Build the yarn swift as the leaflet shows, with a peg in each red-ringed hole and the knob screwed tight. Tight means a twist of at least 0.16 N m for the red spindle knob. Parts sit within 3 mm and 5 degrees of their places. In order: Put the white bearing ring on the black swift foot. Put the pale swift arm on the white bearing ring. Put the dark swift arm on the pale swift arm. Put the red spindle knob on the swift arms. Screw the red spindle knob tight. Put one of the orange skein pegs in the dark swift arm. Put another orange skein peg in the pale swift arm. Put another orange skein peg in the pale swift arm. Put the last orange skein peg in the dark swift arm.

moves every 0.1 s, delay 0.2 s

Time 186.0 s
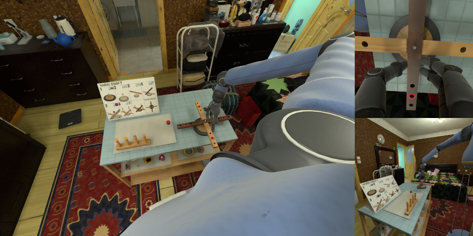C553 R561715411499600500478500598030t500473677i515526678m485526678e640563369 E466552

Rt500495500
Rm500503500
hold
hold
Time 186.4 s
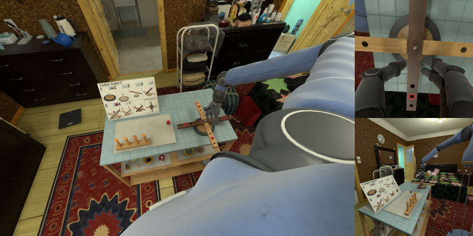C553 R561715411498600500478500598040t500468676i515530678m485531678e640563369 E466552

Ri500501500
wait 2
R500487499
R498475499
R488464499
R476461500
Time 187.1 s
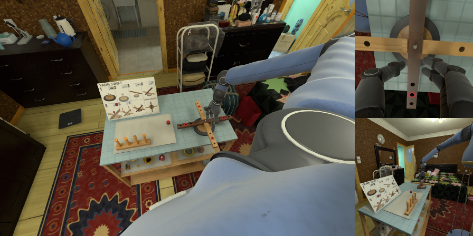C553 R561710410498600500478499598041t500468676i515531678m485531678e641562368 E466552

R458473502
R443488503e463504533
R438498502502498501500
R442499502505495504500
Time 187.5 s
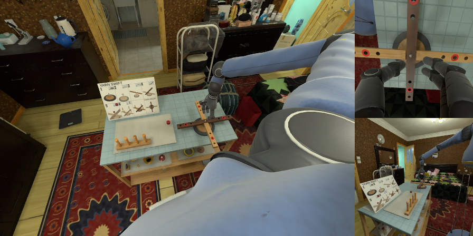C553 R545700412498600500478499598041t500468676i515531678m485531678e634561375 E466552

R457500499511490509500
R469499497517486514500
R478499496521484516500
R481499496523484516500
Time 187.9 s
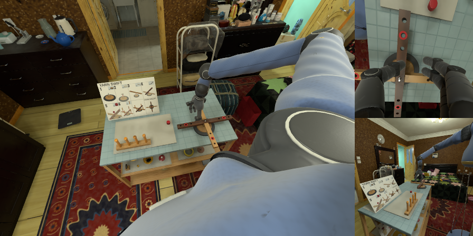C553 R526700412487598513467483593041t500468676i515531678m485531678e631563377 E466552

R482500498523485515500
R484500498522486513500
R484500498522486511500
R485499499523487509500
